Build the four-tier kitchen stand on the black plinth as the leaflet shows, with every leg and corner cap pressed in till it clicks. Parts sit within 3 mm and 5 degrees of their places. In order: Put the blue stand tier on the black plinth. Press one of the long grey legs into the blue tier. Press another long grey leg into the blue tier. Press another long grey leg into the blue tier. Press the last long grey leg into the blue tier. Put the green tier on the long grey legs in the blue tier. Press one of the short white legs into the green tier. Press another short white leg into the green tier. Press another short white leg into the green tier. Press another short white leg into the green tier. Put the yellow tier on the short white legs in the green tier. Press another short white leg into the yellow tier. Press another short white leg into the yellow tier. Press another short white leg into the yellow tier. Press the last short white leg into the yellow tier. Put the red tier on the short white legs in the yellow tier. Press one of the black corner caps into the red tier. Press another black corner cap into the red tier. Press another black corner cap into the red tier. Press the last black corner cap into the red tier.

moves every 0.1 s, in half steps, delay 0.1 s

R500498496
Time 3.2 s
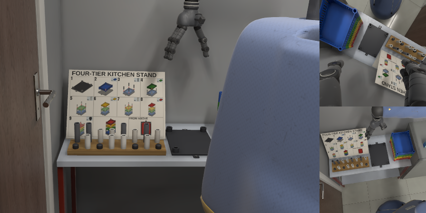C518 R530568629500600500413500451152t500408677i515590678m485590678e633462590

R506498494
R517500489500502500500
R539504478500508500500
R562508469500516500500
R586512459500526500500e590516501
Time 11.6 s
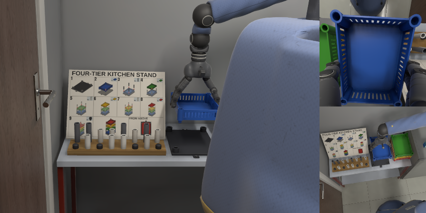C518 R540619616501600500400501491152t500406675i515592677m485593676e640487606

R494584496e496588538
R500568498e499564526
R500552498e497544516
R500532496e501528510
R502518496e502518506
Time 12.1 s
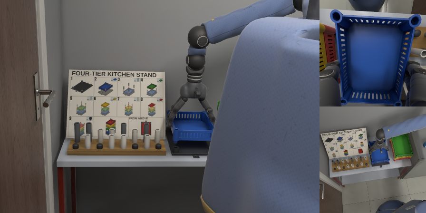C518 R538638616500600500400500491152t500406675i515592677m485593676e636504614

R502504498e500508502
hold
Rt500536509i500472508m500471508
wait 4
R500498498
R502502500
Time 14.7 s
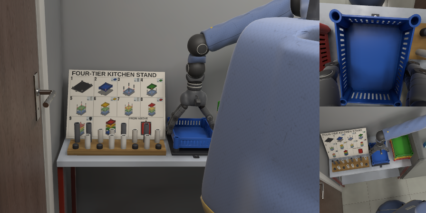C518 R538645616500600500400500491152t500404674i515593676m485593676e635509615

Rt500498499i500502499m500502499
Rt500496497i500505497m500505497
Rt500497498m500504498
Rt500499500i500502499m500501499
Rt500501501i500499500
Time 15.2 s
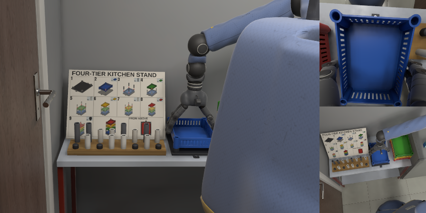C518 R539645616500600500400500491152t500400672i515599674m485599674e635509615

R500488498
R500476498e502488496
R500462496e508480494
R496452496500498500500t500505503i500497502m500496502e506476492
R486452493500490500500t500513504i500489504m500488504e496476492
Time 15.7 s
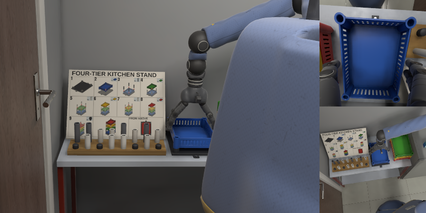C518 R539641616500600500400500491152t500401672i515598674m485598674e636506614

R473456491500482500500i500489504e484478493
R461464486500470500500i500491503e468476492
R451470485500458500500t500501500i500488501m500489501
R447472483498452500500i500487500m500486500
R449478483498450502500t500505500i500489500m500487500
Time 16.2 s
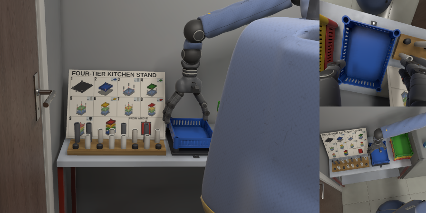C518 R531630614499600500405499469148t500413677i515584678m485584678e630499612

R453480485500450502500t500511500i500489500m500488500
R453482485500450502500t500511500i500488500m500487500e457482490
R453484485498450502500t500509500i500489500m500487500e457482488
R455486482498448502500t500508500i500489500m500488500e457486490
R455488484498448502500t500509500i500488500m500487500e457490490
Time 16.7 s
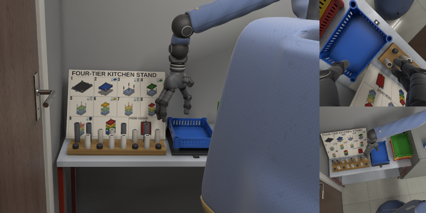C518 R518626610499600498430498429115t500425677i515564678m485562678e618493609

R453490485498450502500t500509500i500488500m500488500e453492491
R453494485498450502500t500510500i500488500m500488500e449494489
R451494485500450502500t500510500i500488500m500488500
R451496483500454502500t500511500i500488500m500488500
R451498483498456500500t500510500i500488500m500488500
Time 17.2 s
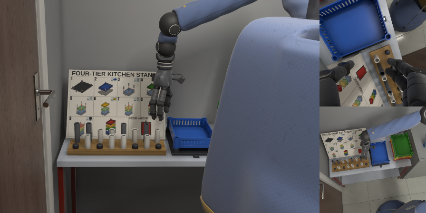C518 R505624607499600496471496404084t500439677i515547678m485544678e605490605

R453504485498462500500t500510500i500488500m500488500
R455508486500468500500t500511500i500488500m500488500
R465512488500474502500t500512500i500487500m500489500e457504488
R473516489500480502500t500512500i500494500m500495500
R486514493t500512500i500494500m500496500
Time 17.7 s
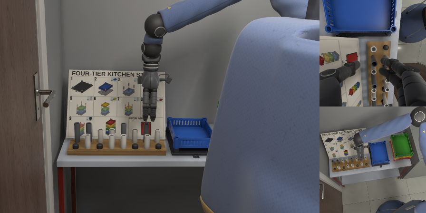C518 R493626603500600494505494400049t500456677i515529678m485526678e591489601

R494510496500496500500t500513500
R498504498t500513500
Rt500507498i500493498m500494499
Rt500503500i500499500m500499500
Rt500502500m500501500
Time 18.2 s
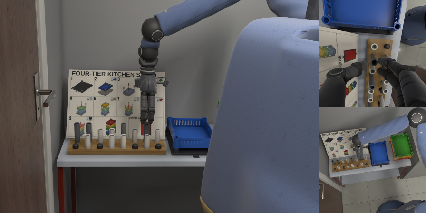C518 R491629603501600494510494401025t500474677i515522678m485522678e588490601

hold
Rt500501500
Ri500501500
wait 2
R500506496
R500514496
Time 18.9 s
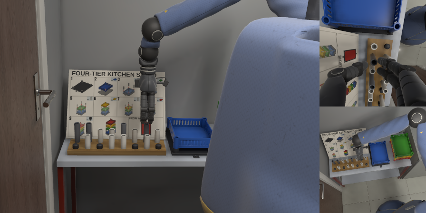C518 R491629603500600494510494401024t500476677i515522678m485523678e588490601

R500524496
R500526498t500504500i500495500m500496500
R500524498t500505500m500495500
R500516496t500505500i500495500
R500508496t500505500i500494500m500495500
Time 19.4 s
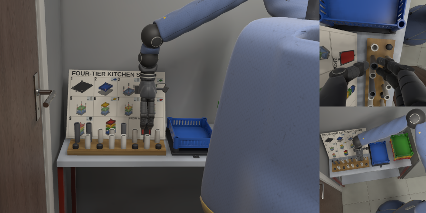C518 R491636603501600494510494401016t500480677i515519678m485519678e587494603

R500504498t500505500i500495500m500495500
Rt500499500i500499500m500495500
Rt500505498i500495498m500497499
Rt500517492i500486494m500489495
Rt500528486i500479490m500481491
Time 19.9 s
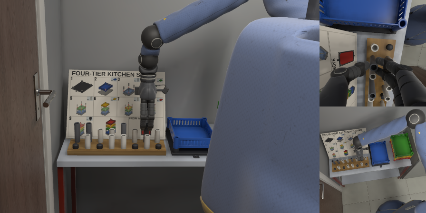C518 R491637603500600494510494401011t500482677i515516678m485515678e587495603

Ri500478490
R500492496t500520491i500482493m500487495
R500484496t500519492
R500472498
R500462498t500519491
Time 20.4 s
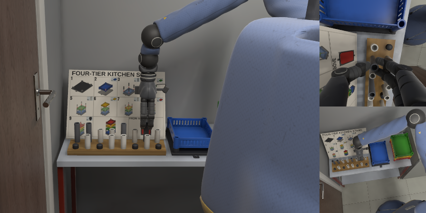C518 R491635602500600494510494401007t500484676i515515678m485514677e587495603

R500446498e507470488
R504432502e513460485
R515412511e529452484
R533406522e547450487
R562432543t500520490i500481492m500486494
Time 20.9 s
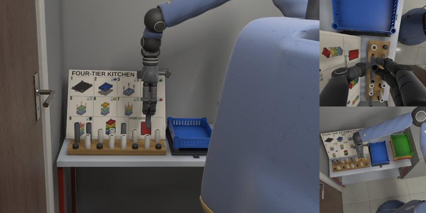C518 R494618604500600494510495401007t500484676i515515678m485514677e592485600

R587470559t500523489i500479491m500484493e588510527
R600494569t500526486i500476489m500482491e596528535
R602502571t500527486m500481491e594534533
R600502569t500525487i500477489m500483492e592538531
R600500567i500476489m500483492e585530521
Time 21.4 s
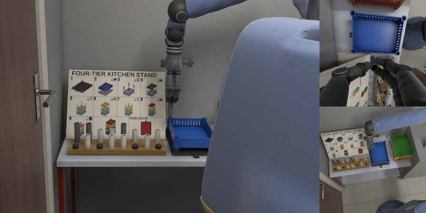C518 R518612621500600494510494401007t500485676i515515678m485513677e617484604

R598500567t500527486i500475489m500481492e577516510
R594502565e577526512
R585506557t500524488i500477490m500484493e571540516
R575510550t500521490i500480491m500486494
R558512539t500524488i500477490m500484493
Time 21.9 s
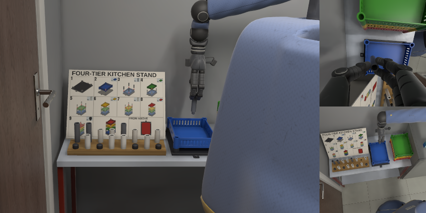C518 R544613639500600494510494401007t500485676i515515678m485513677e640492608

R539514526t500521490i500479491m500486494
R523516515t500519491i500482492m500488495
R510512505
R504506500
hold
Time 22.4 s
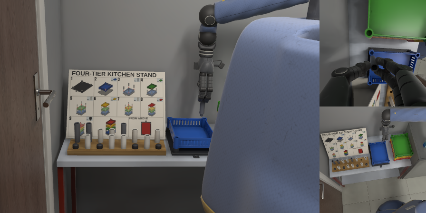C518 R552618644500600494510494401007t500485676i515515678m485513677e647496609

hold
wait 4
R502498498
R506498500
R508500502
R508500502
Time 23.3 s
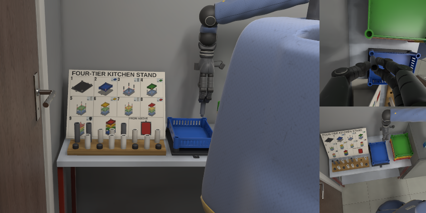C518 R552618645500600494510494401007t500485676i515515678m485513677e648496609

R508500502
R510500499
R508502500
R504504500
R500506498
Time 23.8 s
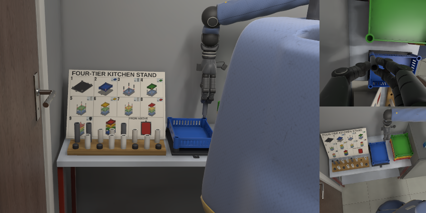C518 R555619646500600494510494401007t500485676i515515678m485513677e650497609

R500508498
R500508498
R500508498
R498506496
R498506496
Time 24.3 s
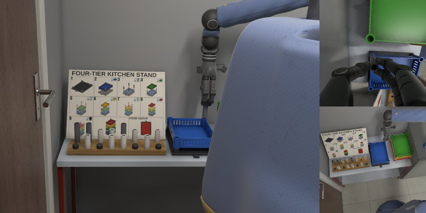C518 R555622646500600494510494401007t500485676i515515678m485513677e650498610

R498506498e494504502
R500508498
R500510496t500520491i500480491m500487495
R500514498t500522489i500478490m500485494
R500516498t500525487i500476489m500483492
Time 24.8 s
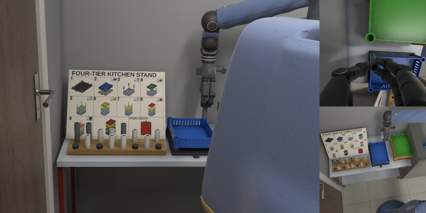C518 R555624646500600494510494401007t500485676i515515678m485513677e649499610

Rt500526486i500475488m500482492
Rt500527486i500476490m500481491
Rt500526486
hold
R502508496t500514494i500487495m500490496
R502500496t500500501i500499500m500500501
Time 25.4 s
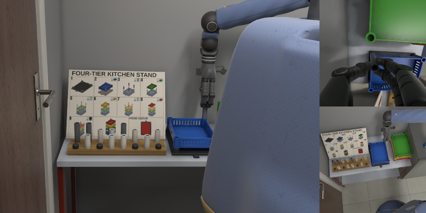C518 R555624646500600494510494401006t500486675i515516678m485513677e648499610

R500496496t500498500i500501500m500501500
Rt500498500i500502500m500502500
Rt500497499i500503499m500503499
Rt500495500i500504500m500506500
Rt500494501i500504500m500508501
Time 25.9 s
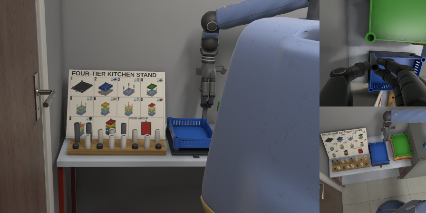C518 R555624646500600494510494401013t500482675i515520678m485516677e649499610

Ri500503500m500508501
Rm500504501
R500488498m500501500
R500478498m500499500
R500466498
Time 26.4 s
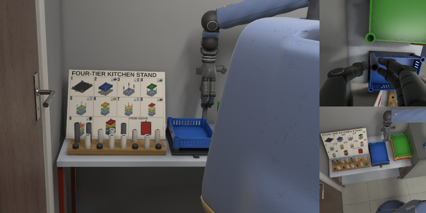C518 R555623646500600494510494401024t500477676i515523678m485523678e649499610

R496458494i500499500
R477458485
R457466474e464480496
R428478460
R407490449
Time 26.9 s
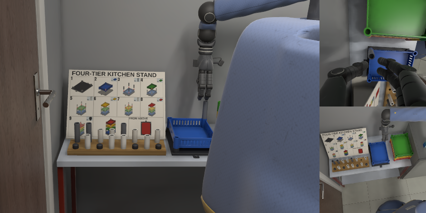C518 R549614642500600494510494401023t500477676i515522678m485522678e646494608

R397502444
R393506442e410506505
R393508440e408510503
R393508440e408510499
R395512440e406516497
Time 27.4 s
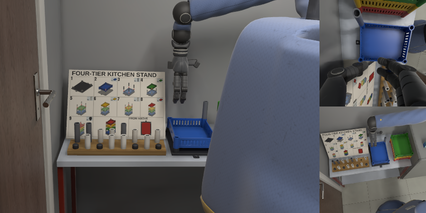C518 R520615628501600494510494401023t500477676i515522678m485522678e623493609

R395514442e406518495
R393514442e403522491
R393514440e403522487
R395514442e403524483
R399514443e407524481
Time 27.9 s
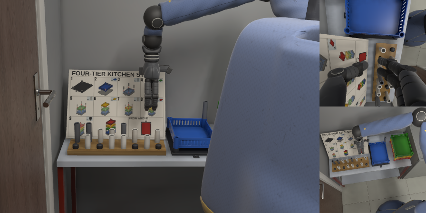C518 R491619613501600494510494401023t500477676i515522678m485522678e596497606

R411516449e417526481
R423516456e429524482
R442520465
R457522474
R475520483
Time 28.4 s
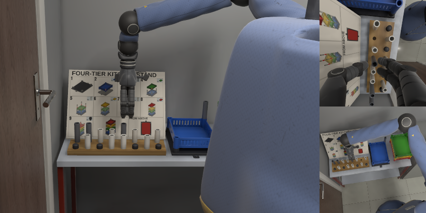C518 R471625602501600494510494401023t500477676i515522678m485522678e575502601

R490514493
R498506496
hold
hold
hold
hold
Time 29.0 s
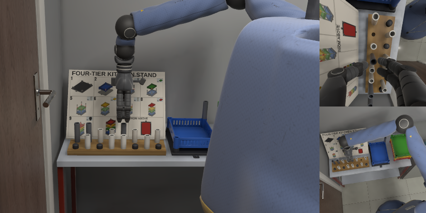C518 R468628600500600494510494401023t500477676i515522678m485522678e572505601

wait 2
R500506498
R500518500
R500528500
R500530498t500503500i500497500m500497500
R500526496t500504500i500496500m500496500
R498518496t500504500
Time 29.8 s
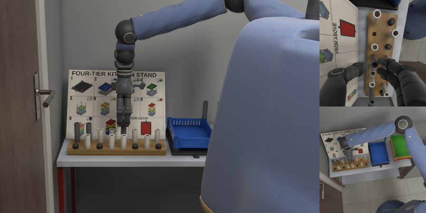C518 R468633601501600494510494401022t500477676i515522678m485522678e571508602

R498510498t500504500i500496500m500496500
R500506498t500504500i500496500m500496500
Rt500504500i500496500
Rt500499500i500501500m500501500
Rt500510496i500492497m500493497
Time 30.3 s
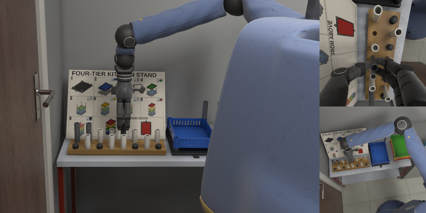C518 R468637601501600494510494401012t500482676i515517678m485517678e570510602

Rt500521490i500483493m500484493
Rt500528485i500477490m500478490
Rm500479491
R500494496i500478490
R500488496
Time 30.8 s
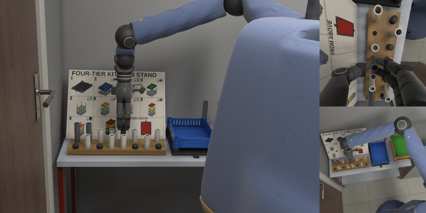C518 R468637601500600494510494401007t500485675i515516677m485515677e570511602

R500478498i500477490
R500468498e500484494
R500454498e502476492
R502438498e505466490
R514422497e520458493
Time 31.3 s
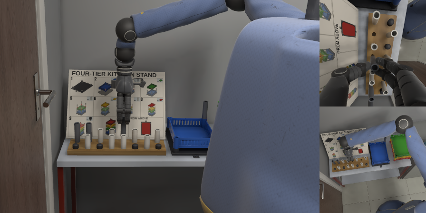C518 R468629600500600494510494401007t500485675i515516677m485514676e572506601

R534406494e540446496
R566420490e566450506
R598452489e591466521
R617482488e606486530
R623496487e610494530
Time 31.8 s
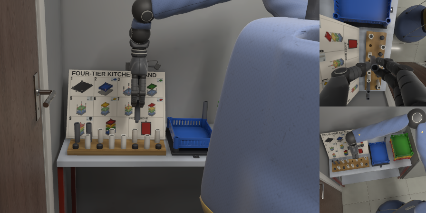C518 R485611599500600495510495401007t500485675i515516677m485514676e587493602

R625502485e611496524
R625502485e611500520
R625502485e613502516
R625502485e615504512
R623502485e615508508
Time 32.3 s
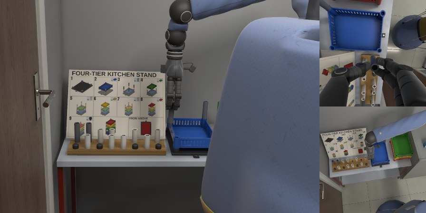C518 R519612595499600495510495401007t500485675i515516677m485514676e619491608

R621502485e614510502
R613504486e608510498
R601508486e596514497
R584512489e578516496
R564516491
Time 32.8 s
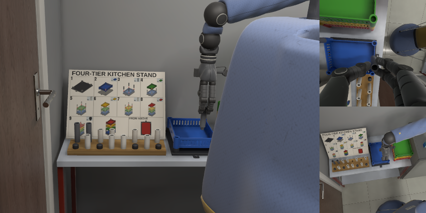C518 R549614592499600495510495401007t500485675i515516677m485514676e649492607

R542518494
R522516495
R508512498
hold
R500498498
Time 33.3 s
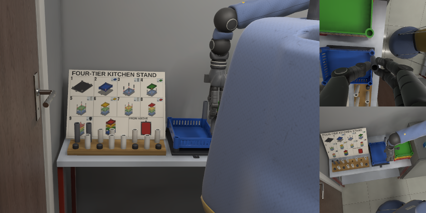C518 R557618591500600494510494401007t500485675i515516677m485514676e658496607

Rt500525487i500476489m500482492
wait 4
R502498498
R506498498
R508500500
R510500501
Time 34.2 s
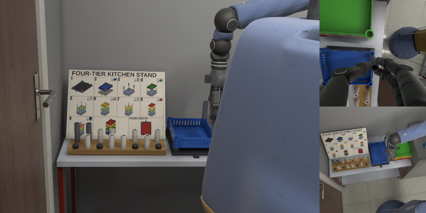C518 R558618591500600494510494401007t500485675i515516677m485514676e659496607

R510502501
R508502502
R506502500
R504504498
R502506498
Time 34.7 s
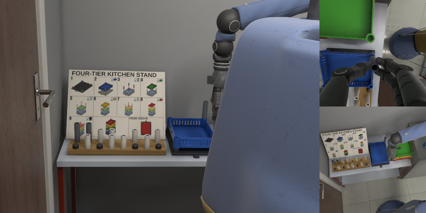C518 R560619592500600494510494401007t500485675i515516677m485514676e661498607

R502508498
R500508498
R498508496
R498508496
R500510496
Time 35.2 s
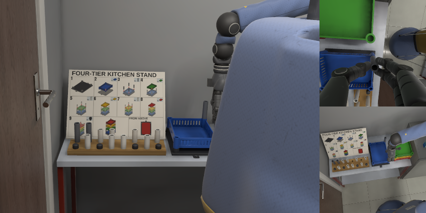C518 R560622592500600494510494401007t500485675i515516677m485514676e661499608

R500510498e500504502
R500508498
R498510496
R500514496
R500516498
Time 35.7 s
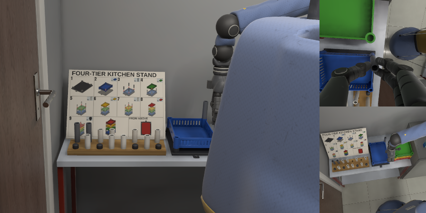C518 R560624592500600494510494401007t500486675i515516677m485514676e660500608

Rt500526487i500478491m500481492
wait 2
R500506496t500513494i500488496m500490496
R500498496t500499500i500499500m500499500
R500498496t500499500i500501500m500501500
Rt500498500i500502500m500503500
Rt500497500i500503500m500503500
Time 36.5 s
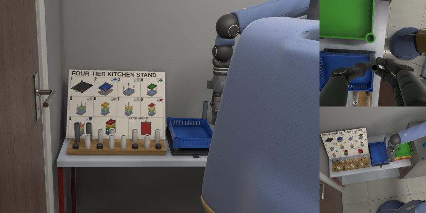C518 R560624592501600494510494401010t500483675i515517678m485515677e660500608

Rm500503500
R500496498i500502500
R500488498m500502500
R498480498
R498468496
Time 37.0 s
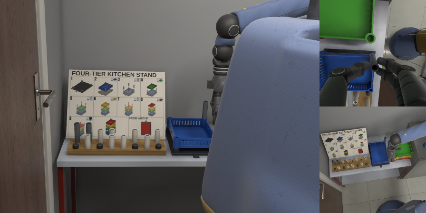C518 R561623592500600494510494401017t500481675i515521678m485519677e661500608

R496456496t500499500
R480452497t500498501i500501500m500501501e491474490
R456454500t500497501m500502501e466474496
R422470500t500497501m500502501e428478504
R394486502m500502501e398486512
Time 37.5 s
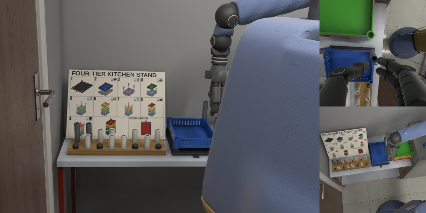C518 R556613592500600494510494401019t500479676i515522678m485520677e658494606

R380500501i500501500e383496512
R378506501t500499500e382504510
R378510501e384510506
R376510501e384512502
R376512501e388516498
